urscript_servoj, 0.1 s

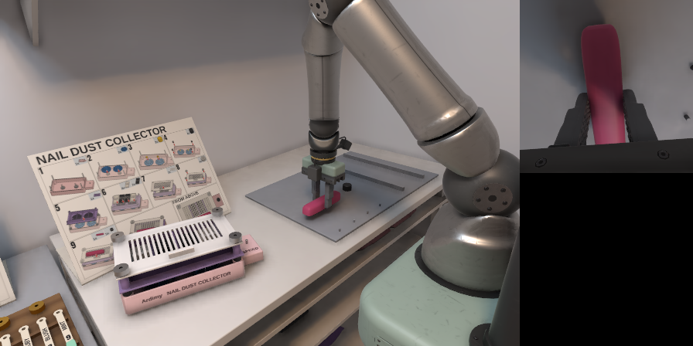R joints -29 36 -48 127 47 37 37, 429 -79 45, 0 0 -100, -100 -1 0, 31. Torso joints 497. Base. Camera -107 587 492, 71 -59 -39, -66 -75 -5
servoj([-0.5131, 0.6243, -0.8407, 2.2205, 0.8135, 0.6390, 0.6381])
rq_move(183)
set_torso([0.497])
set_base([0.000, 0.000, 0.0000])

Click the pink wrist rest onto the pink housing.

servoj([-0.6219, 0.5355, -0.8609, 2.2352, 0.6860, 0.6538, 0.5899])
rq_move(206)
